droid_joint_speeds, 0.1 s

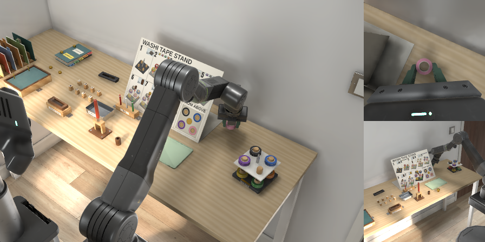R joints -6 59 58 12 43 -31, 773 50 41, 32 18 -93, 49 -87 0, 41. Torso joints 426. Base. Camera -324 -536 1126, 60 46 -66, 61 -79 1

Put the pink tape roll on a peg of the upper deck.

[0.02, -0.30, -0.09, -0.06, 0.38, 0.08, 0.67, -0.001, 0.000, 0.000, 0.00]
